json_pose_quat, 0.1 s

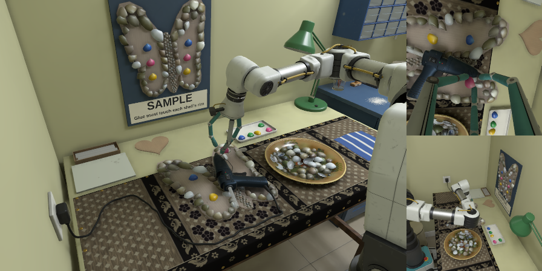R 564 -63 94, 20 5 -98, 77 -63 13, 30, tips 0 -22 199, 17 10 199, -19 11 200. Base. Camera 0 552 645, 62 -58 -52, -68 -73 0
{"arm": {"position": [0.564, -0.063, 0.094], "rotation": [0.023, 0.896, 0.432, 0.101], "gripper": 0.030, "thumb": [0.000, -0.022, 0.199], "index": [0.017, 0.010, 0.199], "middle": [-0.019, 0.011, 0.200]}, "base": [0.000, 0.000, 0.000]}

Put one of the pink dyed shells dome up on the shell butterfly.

{"arm": {"position": [0.550, 0.004, 0.091], "rotation": [0.008, 0.872, 0.476, 0.111], "gripper": 0.026, "thumb": [0.000, -0.020, 0.199], "index": [0.017, 0.010, 0.198], "middle": [-0.017, 0.008, 0.200]}}
